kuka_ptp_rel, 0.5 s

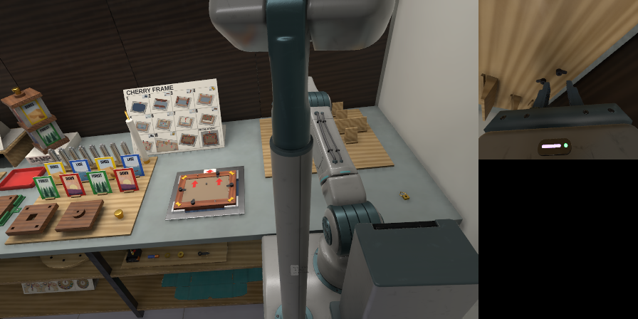R joints -5 67 9 36 -31 67 -112, 826 25 60, 25 -31 -92, 77 64 0, 32. Torso joints 445. Base. Camera -361 178 768, 77 10 -63, 3 -99 -13

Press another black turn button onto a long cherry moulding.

PTP_REL {A1 -0.02, A2 0.32, A3 -0.15, A4 -0.02, A5 -0.12, A6 -0.52, A7 0.30}
